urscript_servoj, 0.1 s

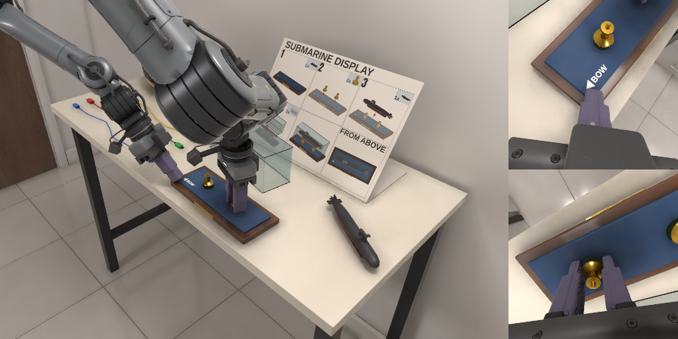R joints -10 48 -18 92 -62 -43 122, 290 -393 39, 0 0 -100, 62 79 0, 25. L joints 40 -2 -101 63 -21 -19 48, 318 -211 34, 8 -57 -82, -99 -14 0, 0. Torso joints 620. Base. Camera -362 -735 636, 75 34 -57, 43 -90 2
servoj([-0.1664, 0.8316, -0.3063, 1.6122, -1.0779, -0.7448, 2.1353]) # right
rq_move(186) # right
servoj([0.6960, -0.0340, -1.7710, 1.0950, -0.3696, -0.3382, 0.8403]) # left
rq_move(255) # left
set_torso([0.620])
set_base([0.000, 0.000, 0.0000])

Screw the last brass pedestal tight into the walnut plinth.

servoj([-0.1680, 0.8313, -0.3036, 1.6141, -1.0797, -0.7455, 2.1450]) # right
rq_move(146) # right
servoj([0.6891, -0.0443, -1.7755, 1.0700, -0.3631, -0.3293, 0.8349]) # left
